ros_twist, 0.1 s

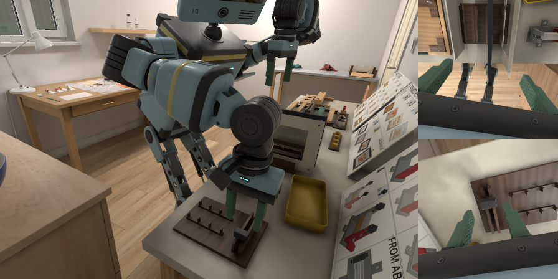R 617 -414 88, -1 -1 -100, -98 -22 1, 48. L 433 0 288, 0 0 -100, 0 -100 0, 110. Base. Camera 806 -724 421, -62 66 -42, 72 69 3

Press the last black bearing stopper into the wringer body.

right_twist: {linear: {x: 0.000, y: -0.001, z: -0.063}, angular: {x: 0.00, y: 0.00, z: 0.00}}
right_gripper: {position: 0.048}
left_twist: {linear: {x: 0.000, y: 0.000, z: 0.000}, angular: {x: 0.00, y: 0.00, z: 0.00}}
left_gripper: {position: 0.110}
cmd_vel: {linear: {x: 0.000, y: 0.000}, angular: {z: 0.00}}
